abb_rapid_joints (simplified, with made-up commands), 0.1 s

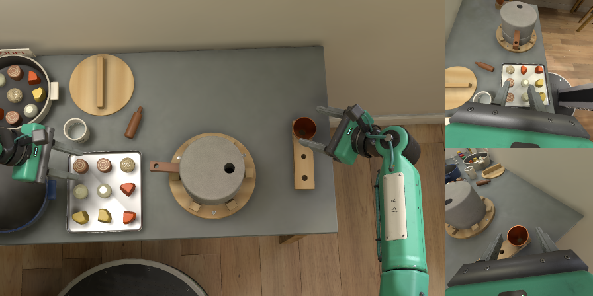R joints 33 48 -42 67 -69 63 -86, 640 -357 82, 22 74 -63, 96 -28 1, 72. L joints 12 39 -32 119 67 -74 137, 443 122 142, 5 -64 -77, -100 -8 0, 40. Torso joints 777. Base. Camera 278 -224 1348, 21 4 -98, 20 -98 0
T_ROB_R: MoveAbsJ [32.9,47.8,-41.7,66.7,-69.2,63.3,-86.4], v10, fine, tool0;
T_ROB_R: g_MoveTo 72.4;
T_ROB_L: MoveAbsJ [12.2,38.8,-31.8,118.8,66.9,-73.9,137.1], v10, fine, tool0;
T_ROB_L: g_MoveTo 40.0;
Set_torso [776.6];
Set_base [0.0,0.0,0.0];

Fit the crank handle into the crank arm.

T_ROB_L: MoveAbsJ [18.5,37.2,-36.7,115.4,66.9,-80.7,133.1], v300, fine, tool0;
Set_base [-0.1,-0.1,0.0];
